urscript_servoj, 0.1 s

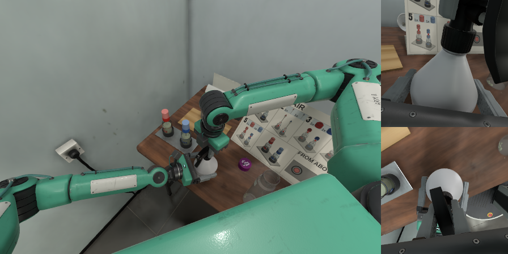R joints 87 50 -96 135 82 -85 157, 396 -179 181, 1 0 -100, -95 -32 -1, 23. L joints 57 20 -104 103 106 4 128, 397 -189 76, 2 -98 -21, -100 -2 1, 92. Torso joints 631. Base. Head -18 49. Camera 128 -25 669, 62 -20 -76, -31 -95 0
servoj([1.5122, 0.8767, -1.6777, 2.3584, 1.4255, -1.4855, 2.7319]) # right
rq_move(202) # right
servoj([0.9945, 0.3512, -1.8164, 1.8043, 1.8519, 0.0775, 2.2264]) # left
rq_move(43) # left
set_torso([0.631])
set_base([0.000, 0.000, 0.0000])
set_head([-0.3192, 0.8614])

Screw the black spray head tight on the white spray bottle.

servoj([1.5066, 0.8723, -1.6722, 2.3533, 1.4401, -1.4939, 2.8439]) # right
rq_move(138) # right
servoj([0.9988, 0.3531, -1.8201, 1.8077, 1.8536, 0.0835, 2.2205]) # left
rq_move(51) # left
set_base([0.000, 0.000, -0.0001])
